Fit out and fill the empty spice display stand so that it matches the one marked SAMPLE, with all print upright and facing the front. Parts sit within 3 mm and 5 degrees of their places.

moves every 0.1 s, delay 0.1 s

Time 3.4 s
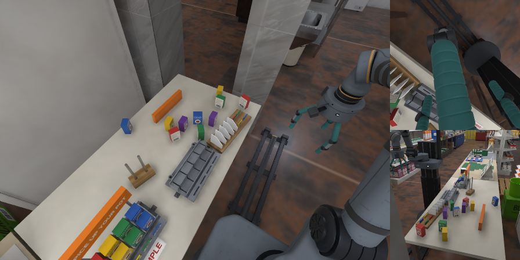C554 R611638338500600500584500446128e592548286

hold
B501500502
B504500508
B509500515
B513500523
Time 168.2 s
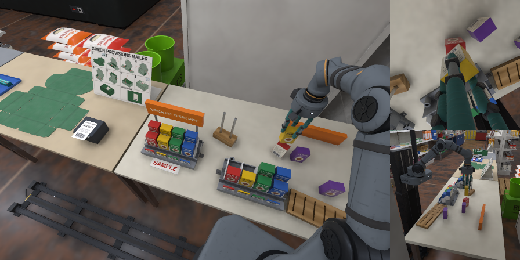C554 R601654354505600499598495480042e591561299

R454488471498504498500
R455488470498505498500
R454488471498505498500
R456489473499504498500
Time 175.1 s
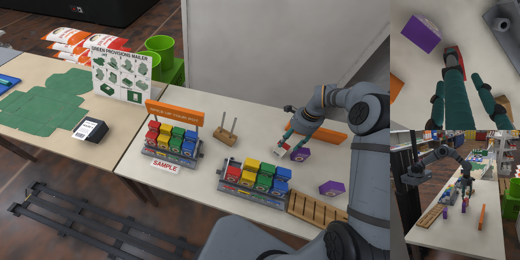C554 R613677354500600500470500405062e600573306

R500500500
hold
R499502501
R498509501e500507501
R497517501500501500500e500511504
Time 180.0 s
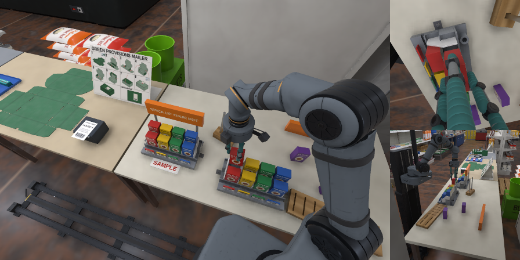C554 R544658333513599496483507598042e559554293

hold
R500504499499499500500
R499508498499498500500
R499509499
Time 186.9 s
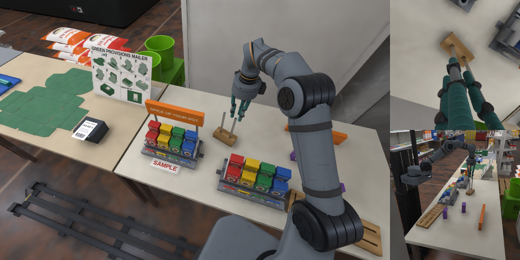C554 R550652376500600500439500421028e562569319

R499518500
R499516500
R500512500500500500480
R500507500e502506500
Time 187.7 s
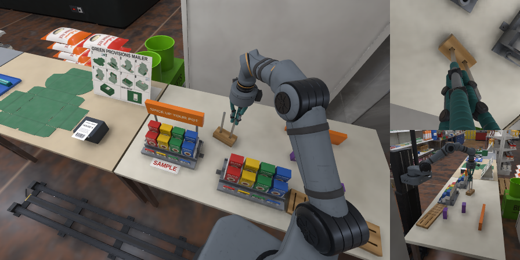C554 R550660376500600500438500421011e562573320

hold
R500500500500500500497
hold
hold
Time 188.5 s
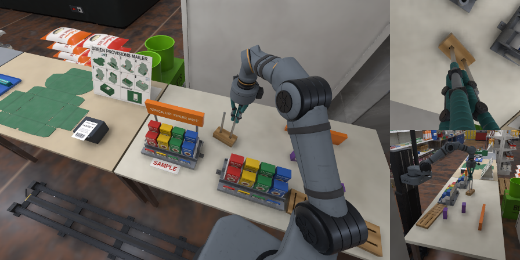C554 R550653376500600500438500421010e562570319

R508471492500499500500
R516481484500497500500
R526491473500495500500
R534497466500494500500
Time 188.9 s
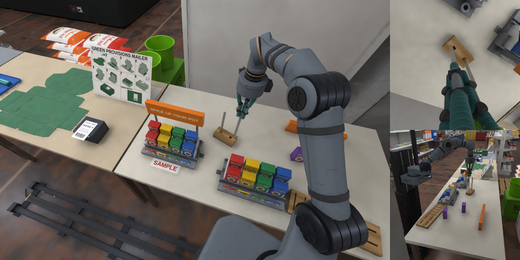C554 R557644369500600501442501419011e567563311

R538499462499493500500
R539500461499493500500
R539500461499493500500
R538500460499493500500
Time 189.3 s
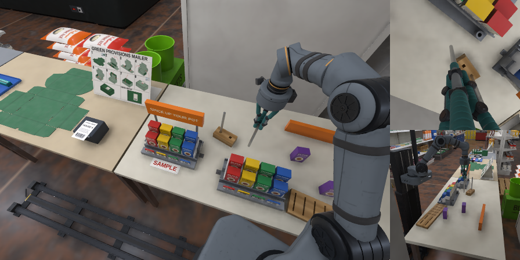C554 R573644352500600501451501413011e579555295

R539500460498493500500
R539500461498493500500
R537500463499493500500
R534500465499493500500
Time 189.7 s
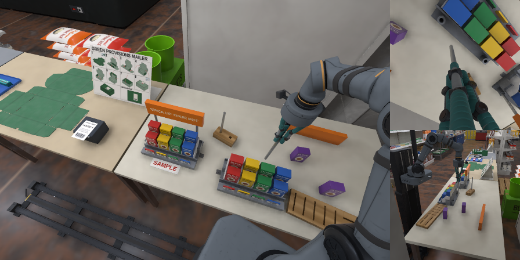C554 R589644335500600501460500408011e588549280

R529502470499495500500
R523504477499496500500
R514507486
R507509493500499499500
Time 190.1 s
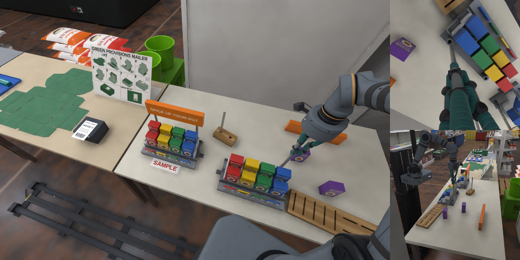C554 R598646325499600500466500406011e592547273

R502506498
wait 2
R500500500
hold
R499502500
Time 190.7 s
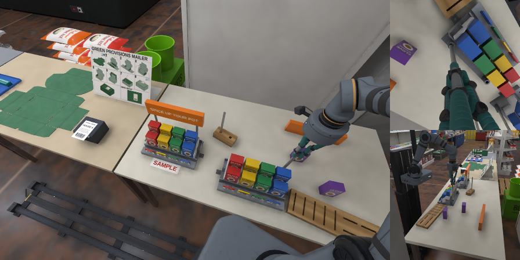C554 R599648324500600500466500406011e593548272

R498503500
R499505500500499500500
R499505500
R500505499
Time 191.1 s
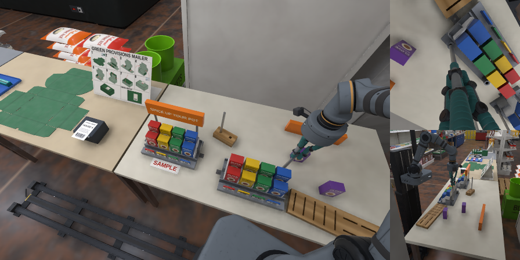C554 R599650324500600500467500406011e592548273

R500505500e502505500
R501506500
R501506500500500501500
R501505500
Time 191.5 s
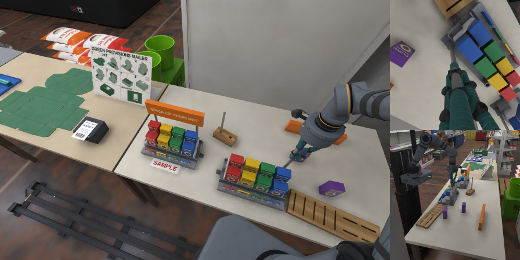C554 R599652324500600500467500406011e593550274

R501505500
R500506500
R500506500
R500505500
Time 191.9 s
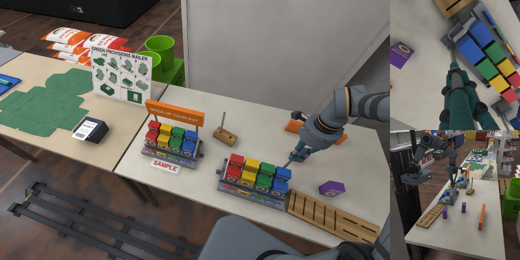C554 R599655324499600500467500406011e594550275

R500505500
R500506500
R500506500
R500505500
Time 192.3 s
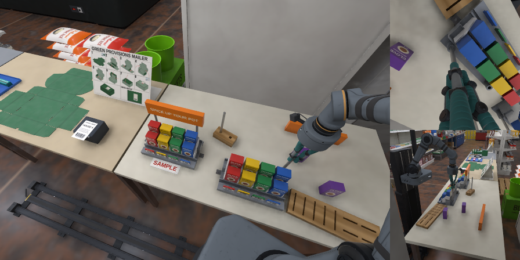C554 R599657324499600500467500406011e594551276

R500504500
hold
hold
hold
R500500500500500500515
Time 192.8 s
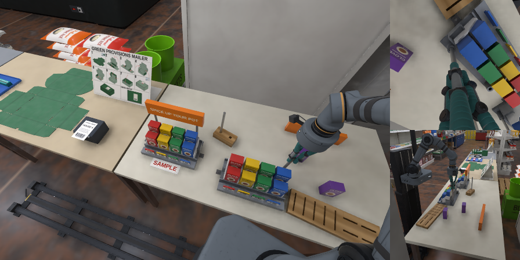C554 R599658324500600500467500406011e594552276

hold
hold
hold
hold
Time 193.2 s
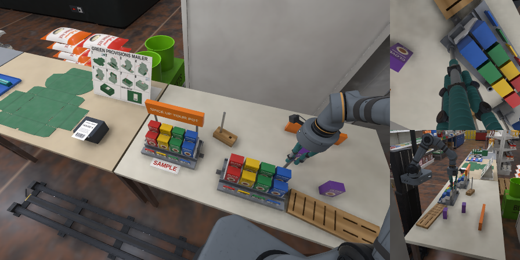C554 R599658324500600500467500406026e594552276

hold
hold
hold
hold
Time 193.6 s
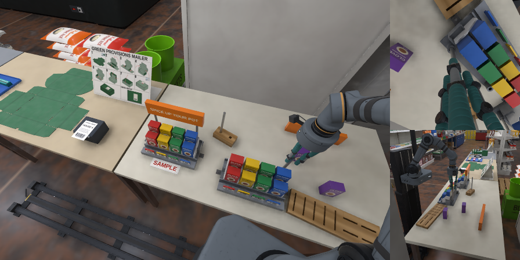C554 R599658324500600500467500406026e594552276

R500492500500500500503
R500484500
R499478500
R499476501
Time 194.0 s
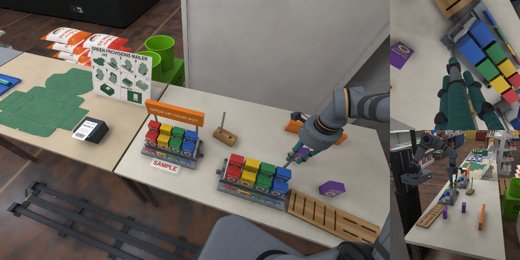C554 R599652324499600500467500406029e593550274

R497482503
R494490506499501500500
R487497512499503500500
R479500521500504500500
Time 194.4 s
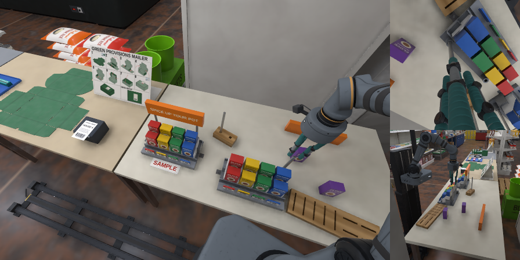C554 R596647327499600500465500406029e592549275

R471501528500504500500
R465501534500505500500
R461502537500506500500
R461502537500506500500
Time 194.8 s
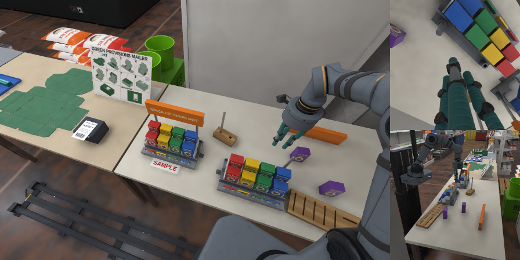C554 R582647341499600499458499409029e585552287

R461501537501506500500
R461501537501506500500
R461502537501505500500
R461502538501505499500
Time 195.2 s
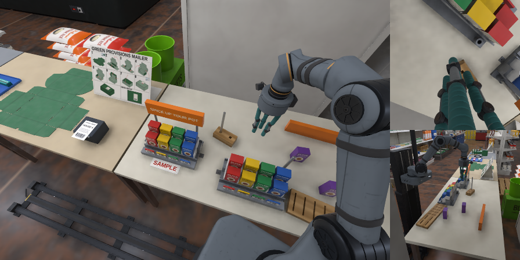C554 R566648357499600499451499413029e574558302

R461502538501506499500
R462502537501506500500
R463502535501506500500
R466502533501505500500
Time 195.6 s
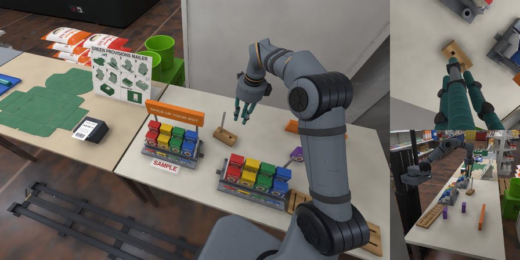C554 R550649373500600499443499418029e561567318

R471502528501504500500
R477503522502503500500
R485503515502502500500
R491503510501501500500
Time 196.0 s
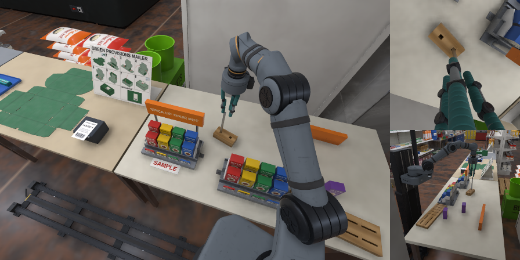C554 R540650383500600500439500421029e552574326

R496502505
hold
hold
hold
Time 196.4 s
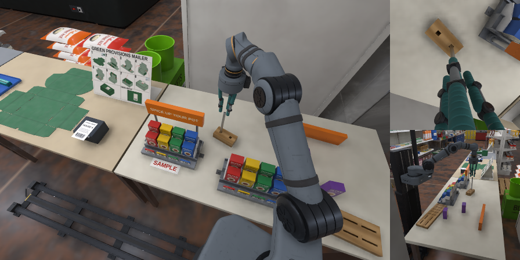C554 R538650385500600500439500421029e551575327

hold
R499510502e501508502
R499519503
R500522502
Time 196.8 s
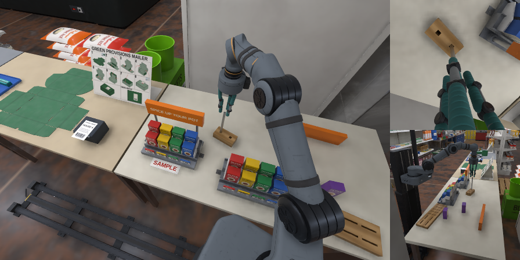C554 R538654385500600500439500421029e551578328

R500518500500500500479
R500511499
R500504500
R500501501
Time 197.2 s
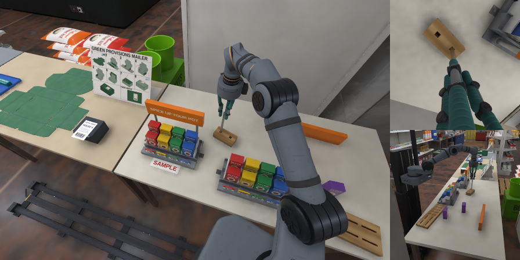C554 R538659385500600500439500421014e552580329

hold
hold
R500493500
R500484500
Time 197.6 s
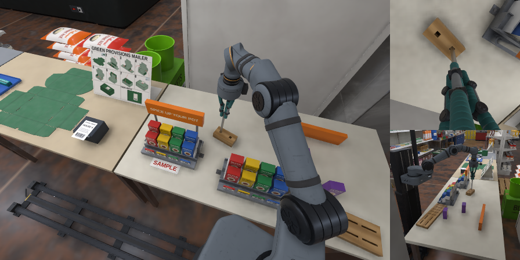C554 R538658385500600500439500421011e552579329

R500473499
R501467497
R502470491500498500500
R505480481500496500500
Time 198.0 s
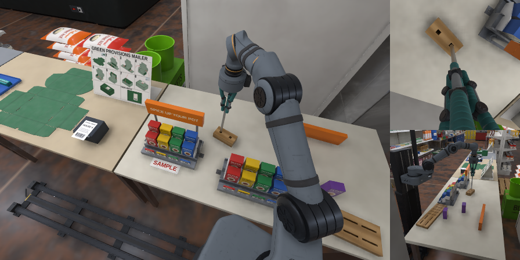C554 R539646384500600500440500420011e552573326

R508490468500493500500
R511496458500491500500
R511499451499490500500
R511500449499489500500
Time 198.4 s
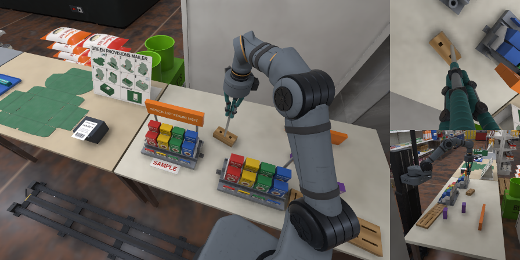C554 R542644367500600501450501413010e559562311

R511501451499489500500
R511501455498490500500
R508502463498492500500
R506504472499494500500
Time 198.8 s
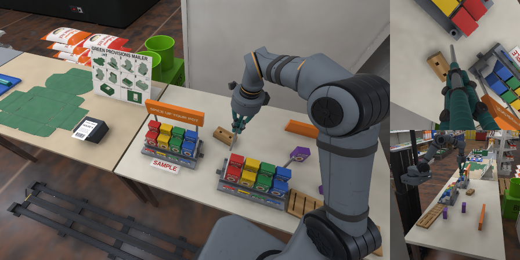C554 R546644348500600501463501407010e566553295

R504507482499496500500
R502508491
R501506497
R500503500499500500500
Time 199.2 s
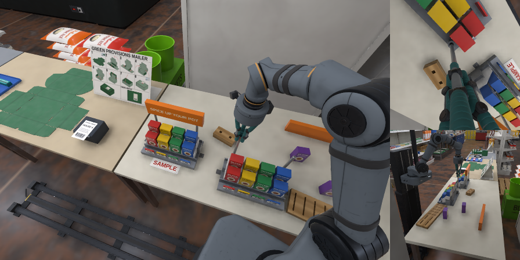C554 R547647343500600501466501406010e567552292

hold
hold
hold
R500501500
R500503500
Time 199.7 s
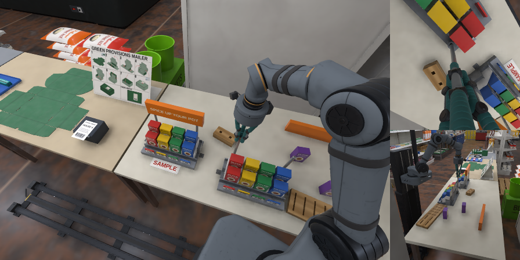C554 R547648343500600500466500406011e567553292

R500505499
R500505499
R500505500
R500506500
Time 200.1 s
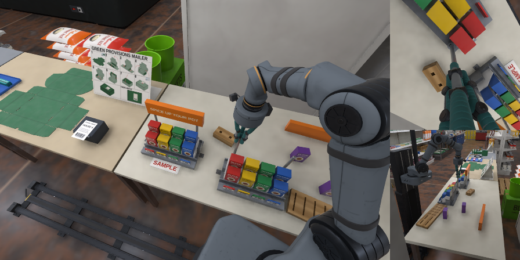C554 R547650343500600500466500406011e567553293

R500506500
R500505499
R500505500
R500506500
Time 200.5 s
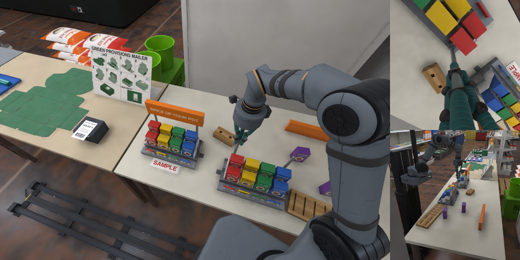C554 R547652343500600500466500406010e567554293

R500506500
R500505499
R500505499
R500506499
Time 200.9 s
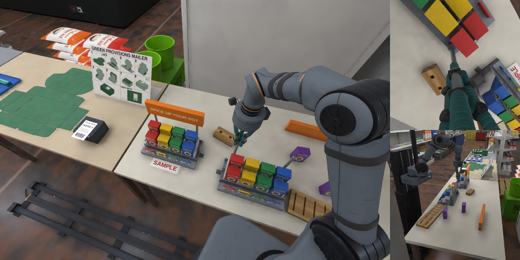C554 R547655343500600500467500406010e566555294

R500506500
R500506500
R500505500
R500504500
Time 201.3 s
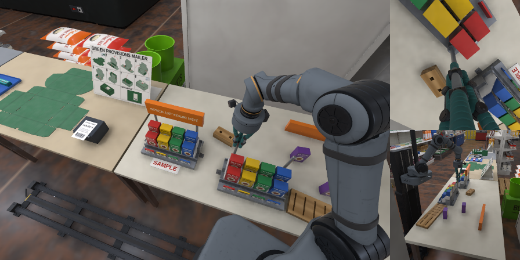C554 R547657342500600500466500406010e566556295

hold
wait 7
R500500500500499500515
hold
hold
